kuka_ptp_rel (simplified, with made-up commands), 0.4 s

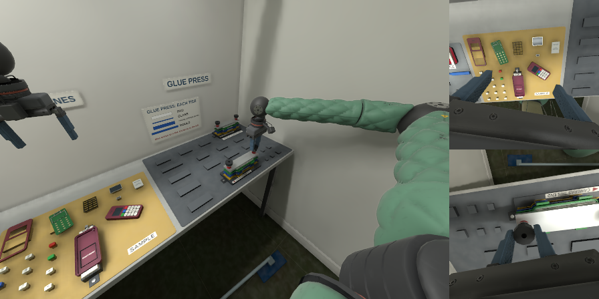R joints 102 71 -104 116 92 -86 -158, 670 -419 114, -1 0 -100, -39 92 0, 35. L joints 109 59 -90 113 106 -101 56, 677 298 322, 0 0 -100, 0 -100 0, 110. Torso joints 580. Base. Camera 142 -34 552, 75 -31 -59, -38 -92 0

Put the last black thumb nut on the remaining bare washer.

R: PTP_REL {A1 0.75, A2 -0.05, A3 -1.21, A4 0.19, A5 -0.38, A6 0.69, A7 11.68}
R: GRIP(29.2)
L: PTP_REL {A1 0.03, A2 -0.03, A3 0.02, A4 -0.07, A5 0.04, A6 -0.05, A7 -0.02}
